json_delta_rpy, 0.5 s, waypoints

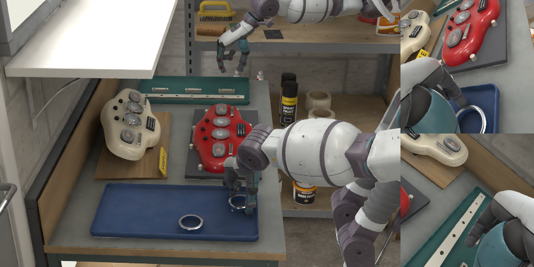R 464 -390 120, 0 0 -100, 98 18 0, 23, tips 21 28 153, 23 88 155, 8 54 93. L 430 299 27, 1 0 -100, -49 87 0, 43, tips 21 -14 153, 22 -101 155, 9 -54 93. Base. Camera 451 1592 925, 6 -88 -48, -100 -6 -1

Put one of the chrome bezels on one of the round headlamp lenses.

{"right": {"position": {"x": -0.1, "y": 0.0, "z": -0.1}, "thumb": {"thumb_x": -0.2, "thumb_y": 0.3, "thumb_z": 0.2}, "index": {"index_x": -0.2, "index_y": 0.3, "index_z": 0.0}, "middle": {"middle_x": 0.0, "middle_y": 0.7, "middle_z": 0.0}}, "left": {"position": {"x": 0.0, "y": 0.0, "z": 0.1}, "grip": 0.19, "thumb": {"thumb_x": 1.0, "thumb_y": -16.1, "thumb_z": -1.9}, "index": {"index_x": 1.8, "index_y": 16.3, "index_z": -1.9}, "middle": {"middle_x": 0.0, "middle_y": 0.5, "middle_z": -4.7}}, "base": {"forward": 0.1, "left": 0.1, "turn_left": 0.0}}
